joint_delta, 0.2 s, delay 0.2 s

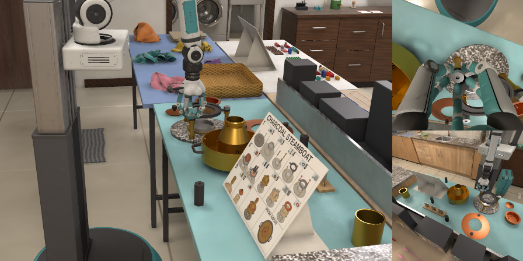R joints -16 45 127 1 7 -45, 417 106 121, 0 0 -100, 48 88 0, 36, tips 0 -26 147, 25 -9 147, 15 21 146, -15 21 147, -25 -8 147. Torso joints 860. Base. Camera 325 -1762 847, 5 92 -39, 100 -5 2

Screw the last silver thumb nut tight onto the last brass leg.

R500503498500499500494t500504500i496502500m498497500r502496500l505501500 B500500500
